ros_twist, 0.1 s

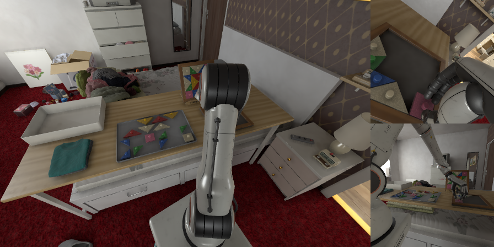R 458 -417 58, -1 -2 -100, -34 -94 2, 22, tips 21 45 177, 33 88 179, 9 88 178, -14 57 94, -31 56 85. Base. Camera 11 114 728, 60 -35 -72, -50 -86 0

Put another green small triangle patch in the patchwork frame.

twist: {linear: {x: 0.024, y: 0.096, z: 0.070}, angular: {x: 0.00, y: 0.00, z: 0.16}}
gripper: {position: 0.022}
thumb: {thumb_x: 0.000, thumb_y: 0.000, thumb_z: 0.000}
index: {index_x: 0.000, index_y: 0.000, index_z: 0.000}
middle: {middle_x: 0.000, middle_y: 0.000, middle_z: 0.000}
ring: {ring_x: 0.000, ring_y: 0.000, ring_z: 0.000}
little: {little_x: 0.000, little_y: 0.000, little_z: 0.000}
cmd_vel: {linear: {x: 0.000, y: 0.000}, angular: {z: 0.00}}
